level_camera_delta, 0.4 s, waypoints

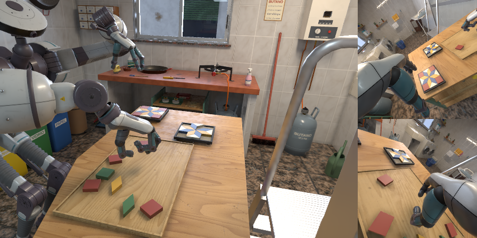R -110 390 619, 6 100 1, 95 -6 31, 20, tips 24 30 133, 25 86 135, 9 54 92. L -257 201 1145, 0 100 0, -97 0 22, 119, tips 22 14 152, 30 -130 154, 6 -130 154. Camera 445, 1 38 92, 100 -4 0

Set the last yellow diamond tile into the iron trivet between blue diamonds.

R458507425500506501500t500500500i500500500m500500499 L500500500500500500500
